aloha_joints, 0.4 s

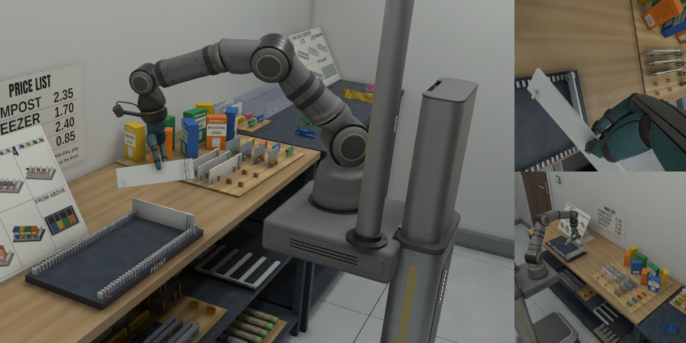R joints -37 39 -26 77 9 79 73, 479 158 189, -42 40 -82, 30 -79 -54, 0, tips 12 31 105, 18 43 105, 2 42 103. Torso joints 579. Base. Camera -358 1363 757, 40 -84 -36, -89 -45 6
[-0.638, 0.673, -0.446, 1.337, 0.161, 1.374, 1.269, 0.00, 0.012, 0.031, 0.105, 0.018, 0.043, 0.105, 0.002, 0.042, 0.103, 0.579, 0.000, 0.000, 0.000]

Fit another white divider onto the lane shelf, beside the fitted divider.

[-0.951, 0.892, -0.564, 1.305, 0.022, 1.320, 1.939, 0.01, 0.014, 0.043, 0.101, 0.017, 0.037, 0.102, 0.004, 0.038, 0.101, 0.579, 0.000, 0.000, 0.000]
